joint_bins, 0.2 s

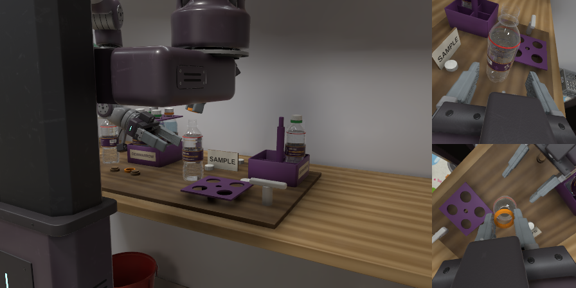R joints -27 34 18 99 25 40 -143, 375 31 223, -26 18 -95, 51 86 2, 33. L joints 24 53 46 88 -103 -64 -9, 352 103 119, 12 -90 -41, -99 -14 1, 80. Torso joints 810. Base. Camera -447 -482 315, 86 47 -20, 48 -88 0

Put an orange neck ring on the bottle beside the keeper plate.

129 128 130 129 132 122 124 81 128 128 128 128 128 128 128 216 128 128 128 128
